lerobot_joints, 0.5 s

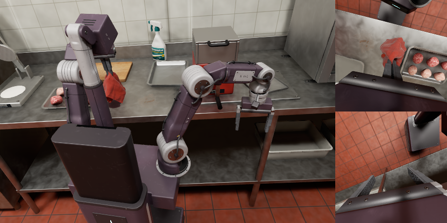R joints 63 15 88 0 77 -63, 223 -507 922, 0 0 -100, 0 100 0, 110. L joints -2 7 63 0 103 13, 385 173 1081, 14 -1 -99, -18 98 -3, 3. Torso joints 473. Camera -592 -340 1610, 78 19 -60, 18 -98 -7
{"right_j1.pos": 63.0, "right_j2.pos": 15.0, "right_j3.pos": 88.0, "right_j4.pos": -0.1, "right_j5.pos": 77.0, "right_j6.pos": -63.0, "right_grip.pos": 100, "left_j1.pos": -2.3, "left_j2.pos": 6.5, "left_j3.pos": 62.8, "left_j4.pos": 0.1, "left_j5.pos": 102.8, "left_j6.pos": 12.6, "left_grip.pos": 3, "t1.pos": 473.1}

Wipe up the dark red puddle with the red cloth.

{"right_j1.pos": 63.0, "right_j2.pos": 15.0, "right_j3.pos": 88.0, "right_j4.pos": -0.1, "right_j5.pos": 77.0, "right_j6.pos": -63.0, "right_grip.pos": 100, "left_j1.pos": -2.3, "left_j2.pos": 6.6, "left_j3.pos": 62.8, "left_j4.pos": 0.1, "left_j5.pos": 102.8, "left_j6.pos": 12.6, "left_grip.pos": 5, "t1.pos": 473.1}
